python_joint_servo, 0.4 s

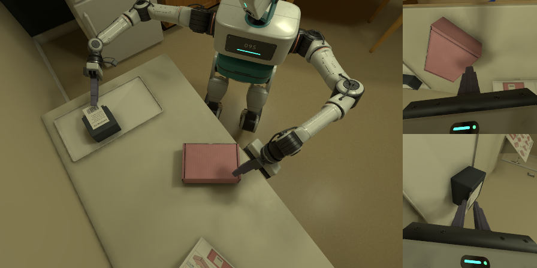R joints 131 108 -127 83 135 -42 -168, 498 -606 872, 90 25 -36, 28 33 90, 21. L joints 107 26 -102 66 -63 63 5, 642 72 911, 28 -44 -86, 56 80 -23, 0. Torso joints 209. Base. Camera 885 -13 1808, -37 -9 -92, -27 96 1
right.servo_j([2.281, 1.893, -2.225, 1.441, 2.356, -0.738, -2.939])
right.gripper.move(0.021)
left.servo_j([1.871, 0.450, -1.780, 1.152, -1.105, 1.100, 0.084])
left.gripper.move(0.000)
torso.move(0.209)
base.move(0.000, 0.000, 0.000)

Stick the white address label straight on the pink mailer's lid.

right.servo_j([2.283, 1.892, -2.226, 1.440, 2.357, -0.739, -2.940])
right.gripper.move(0.000)
left.servo_j([1.871, 0.449, -1.779, 1.151, -1.105, 1.101, 0.084])
